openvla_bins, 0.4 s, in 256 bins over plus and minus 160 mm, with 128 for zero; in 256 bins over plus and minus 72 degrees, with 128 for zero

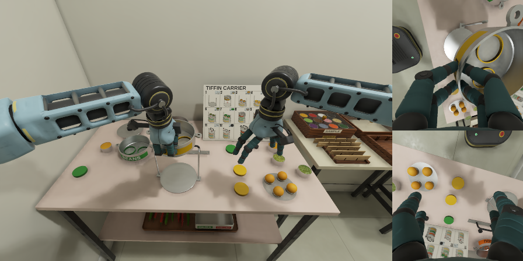R 192 66 512, 0 79 61, -97 15 -20, 112, tips 19 -66 131, 19 66 131, -19 66 131, -19 -66 131. L -85 59 519, 3 63 78, 9 -78 62, 0, tips 18 7 130, 19 -5 130, -19 -5 130, -19 6 131. Base. Head -14 38. Camera 608, 0 -79 -61

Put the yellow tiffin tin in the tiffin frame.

128 128 128 128 128 128 255 128 128 128 128 128 128 128 128 128 128 128 128 128 129 129 128 128 128 0 128 128 128 128 128 128 128 128 128 128 128 128 128 128 128 128 128
